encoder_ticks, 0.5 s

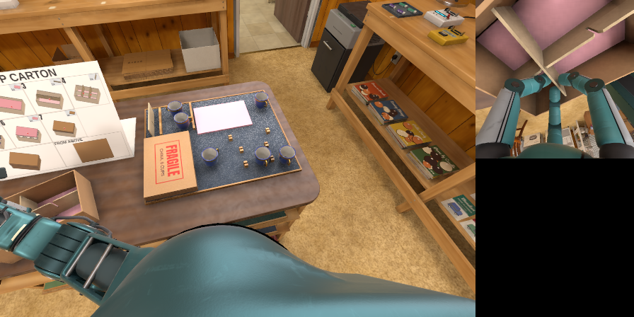R joints -59 55 70 -3 -98 -168, 354 482 65, -19 -12 -97, -66 -72 22, 13, tips 0 -15 153, 13 8 152, -13 7 152. Torso joints 435. Base. Camera 99 -16 598, 54 -13 -83, -23 -97 0
1373,2675,2845,2016,934,140,13,0,-15,153,13,8,152,-13,7,152,435,0,0,2048

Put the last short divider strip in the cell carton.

1374,2702,2855,2017,897,137,22,0,-19,153,17,10,153,-18,11,152,435,0,0,2048
